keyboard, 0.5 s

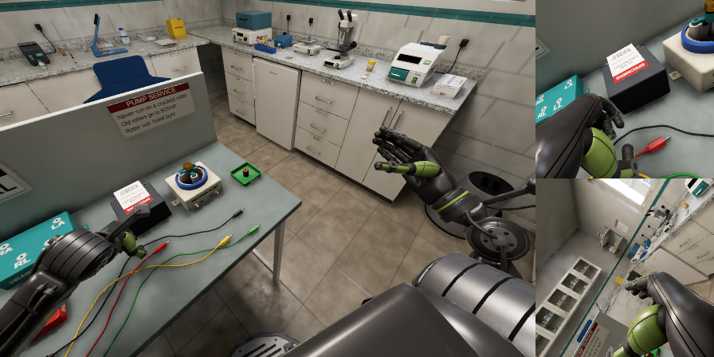R 232 250 333, -91 -17 38, 39 -3 92, 96, tips 15 -12 123, 21 106 124, 4 106 125, -13 107 122, -28 104 102. L -336 501 249, 14 98 14, 74 0 -67, 14, tips 18 -26 106, 17 -67 108, 6 -43 74, -10 -40 66, -21 -39 60. Base. Camera 556, 0 71 70, 100 0 0

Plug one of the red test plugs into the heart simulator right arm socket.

L> d7 f13 w2 q1
